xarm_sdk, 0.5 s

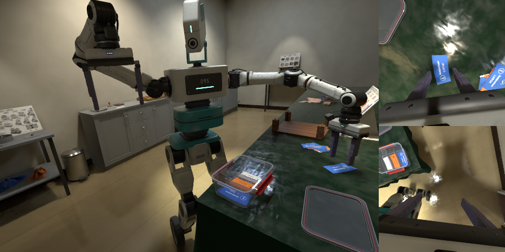R 347 -412 378, 0 0 -100, 0 -100 0, 128. L 562 437 49, -1 0 -100, -98 20 1, 68. Base. Camera 970 -408 464, -89 33 -30, 37 93 -8
right.set_servo_cartesian([347.2, -412.4, 377.7, -180.0, 0.0, -0.1])
right.set_gripper_position(850)
left.set_servo_cartesian([561.9, 436.9, 49.3, 179.6, -0.1, -101.8])
left.set_gripper_position(449)
base.move(0.0, 0.0, 0.0)

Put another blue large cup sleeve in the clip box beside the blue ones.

right.set_servo_cartesian([347.1, -412.5, 377.7, -180.0, 0.0, -0.1])
left.set_servo_cartesian([563.5, 438.6, 40.3, 179.9, -0.1, -101.4])
base.move(-0.1, -0.1, 0.0)
